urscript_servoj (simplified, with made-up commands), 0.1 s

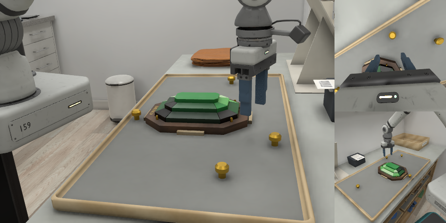R joints -16 41 91 1 48 22, 627 163 91, 0 1 -100, -11 -99 -1, 60. Torso joints 505. Camera 833 -497 340, -50 79 -35, 86 51 -7
servoj([-0.2772, 0.7104, 1.5938, 0.0088, 0.8388, 0.3801])
rq_move(115)
set_torso([0.505])

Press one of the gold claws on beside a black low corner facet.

servoj([-0.2367, 0.8118, 1.4534, 0.0016, 0.8742, 0.4464])
